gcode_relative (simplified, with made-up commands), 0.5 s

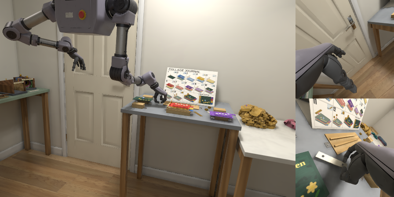R 421 -322 21, 0 0 -100, 62 -78 0, 5, tips 15 31 109, 22 57 110, 5 44 65, -12 41 57, -27 39 53. L 291 342 216, 0 0 -100, -100 0 0, 96, tips 15 12 123, 26 -105 124, 5 -106 125, -16 -106 122, -40 -102 103. Base. Camera -895 -800 400, 89 39 -24, 42 -91 7

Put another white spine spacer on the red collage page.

T1 G91 G1 X-2.1 Y-5.1 Z17.8 A0.0 B0.0 C0.0 S0.0
T1 M100 (middle) 0.0 1.0 -1.5
T1 M100 (ring) -0.2 1.2 -1.4
T1 M100 (little) -0.3 1.1 -1.6
